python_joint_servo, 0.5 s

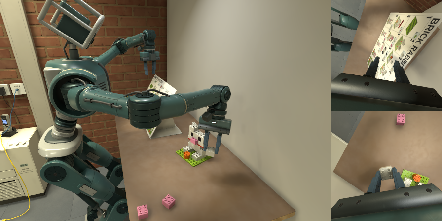R joints 94 54 -96 76 -94 101 -27, 498 -422 892, -17 -20 -97, -74 67 -1, 30. L joints 120 41 -92 103 -63 102 -9, 406 163 1076, 0 0 -100, 96 28 0, 40. Torso joints 314. Base. Camera 163 -903 1287, 28 88 -39, 95 -31 0
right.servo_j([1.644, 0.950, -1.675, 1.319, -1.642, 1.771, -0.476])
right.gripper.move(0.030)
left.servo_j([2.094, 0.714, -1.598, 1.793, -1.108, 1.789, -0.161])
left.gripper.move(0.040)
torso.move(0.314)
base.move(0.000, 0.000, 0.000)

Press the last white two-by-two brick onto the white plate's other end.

right.servo_j([1.697, 1.009, -1.675, 1.556, -1.725, 1.718, -0.999])
right.gripper.move(0.020)
left.servo_j([2.095, 0.714, -1.598, 1.793, -1.107, 1.790, -0.161])
